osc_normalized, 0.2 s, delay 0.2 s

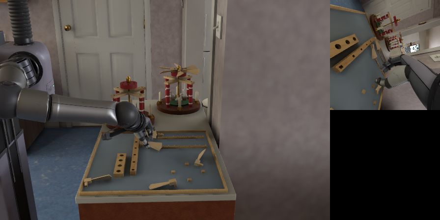R 485 -229 121, 36 17 -92, 6 98 20, 24, tips 13 21 105, 20 58 106, 5 58 105, -8 34 56. Base. Camera 512 -1209 598, 3 94 -35, 100 -3 -1

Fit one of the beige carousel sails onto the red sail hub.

[0.102, -0.223, -0.113, 0.043, -0.083, 0.057, 0.41, 0.000, 0.000, 0.000, 0.000, 0.000, 0.000, 0.000, 0.000, 0.000, 0.000, 0.000, 0.000, 0.000, 0.000, 0.000]
